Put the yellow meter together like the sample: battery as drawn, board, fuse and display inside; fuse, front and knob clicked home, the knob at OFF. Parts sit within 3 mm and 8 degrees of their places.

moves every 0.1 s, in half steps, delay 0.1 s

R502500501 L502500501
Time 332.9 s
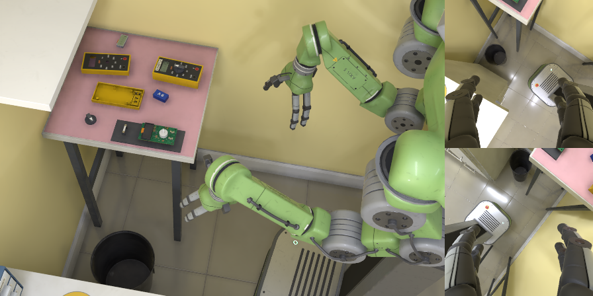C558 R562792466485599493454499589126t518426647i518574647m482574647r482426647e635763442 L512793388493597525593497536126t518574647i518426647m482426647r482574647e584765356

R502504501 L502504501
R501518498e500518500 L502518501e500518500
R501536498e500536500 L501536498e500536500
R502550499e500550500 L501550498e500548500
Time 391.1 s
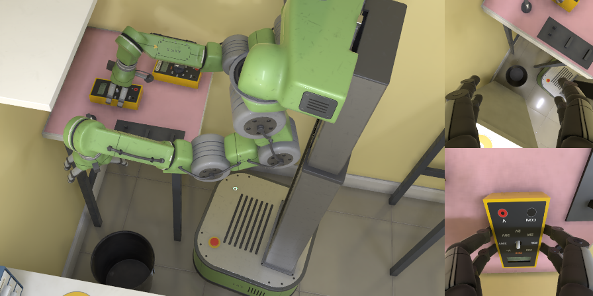C558 R437835504474597504484500401072t519455646i518543646m482543646r482455646e529786504 L434807420493597525593497536126t518574647i518426647m482426647r482574647e509776410

Rt500498500i500502500m500502500r500499500
Rt500498500i500502500m500502500r500498500
Rt500495500i500506500m500506500r500495500
Rt500497500
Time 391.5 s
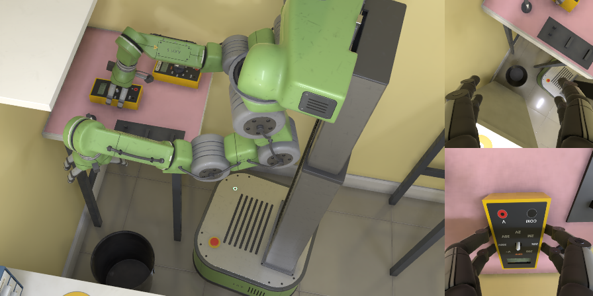C558 R437836504474597504484500401077t519453646i518545646m482545646r482453646e529786504 L434808420493597525593497536126t518574647i518426647m482426647r482574647e509776410

Rm500504500r500498500
hold
hold
hold
R502474501
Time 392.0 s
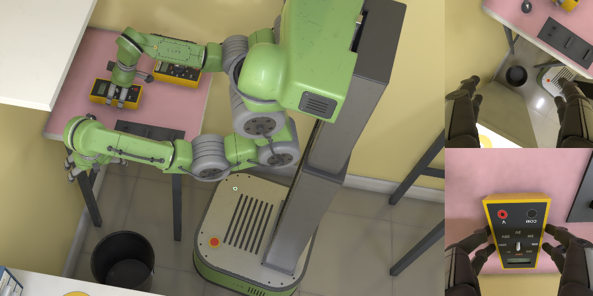C558 R437836504474597504484500401084t519450646i518550646m482550646r482450646e529786504 L434807420493597525593497536126t518574647i518426647m482426647r482574647e509776410

R499450498500496500500
R488438486501486498500
R477446472501476496500
R469464466501470496500
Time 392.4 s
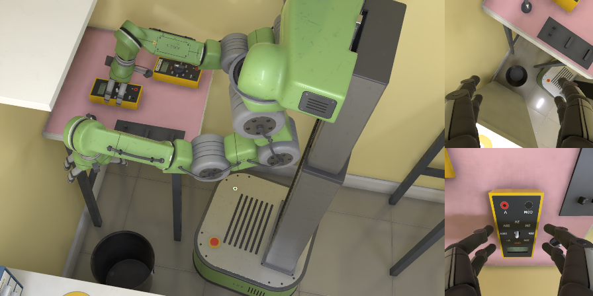C558 R435826502475597503490500400084t519450646i518550646m482550646r482450646e525782503 L434807420493597525593497536126t518574647i518426647m482426647r482574647e509776410

R466484461499466498500t500505500i500496500m500497500r500503500
R466494461499464498500t500510500i500491500m500491500r500509500
R466496461501462498500t500513500i500487500m500488500r500512500
R466498461500464500500t500509500i500487500m500488500r500512500
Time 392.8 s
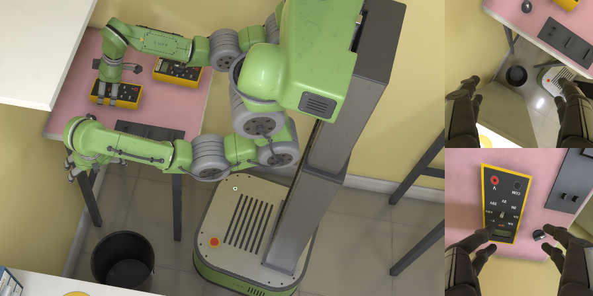C558 R427823494477597497515500401072t519457646i518545646m482545646r482455646e516777501 L433808420493597525593497536126t518574647i518426647m482426647r482574647e509776410

R466498461498464499500t500507500i500488500m500488500r500512500
R466498461498464501500i500495500m500495500r500505500
R466500461499464502500t500504500i500495500m500495500r500505500
R466506461499464502500t500504500m500496500r500504500
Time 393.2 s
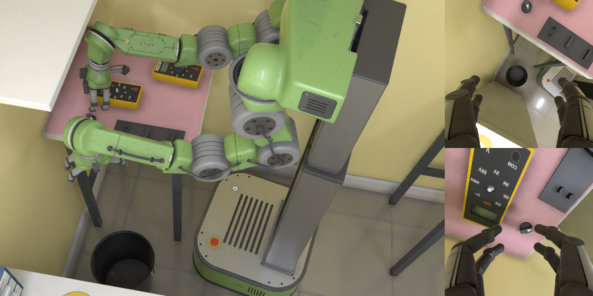C558 R420823485479597491540500408052t519465646i518533646m482534647r482466646e508772499 L434807420493597525593497536126t518574647i518426647m482426647r482574647e509776410

R467514463498466501500t500504499i500494499m500493499r500507499
R478528475497476503500t500518496i500475493m500474493r500526493
R489538486499486504500t500502500i500497500m500496500r500504500
R499528496499494502500i500505501m500505501r500495501
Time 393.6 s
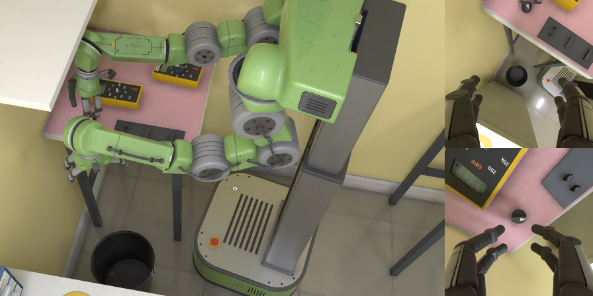C558 R414828478481597486558499418027t519477644i518519644m482519644r482481644e502769497 L433808420493597525593497536126t518574647i518426647m482426647r482574647e509776410

Rt500492502i500513503m500513503r500487503
hold
hold
R502512501
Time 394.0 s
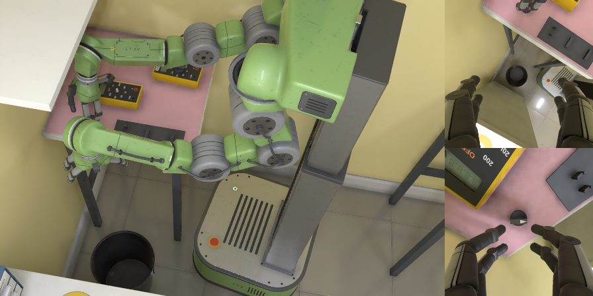C558 R413830478481597486559500419043t519470646i518530646m482529646r482471646e502769497 L434807420493597525593497536126t518574647i518426647m482426647r482574647e509776410

R502526501
R504534501
R504528501499502502500
hold
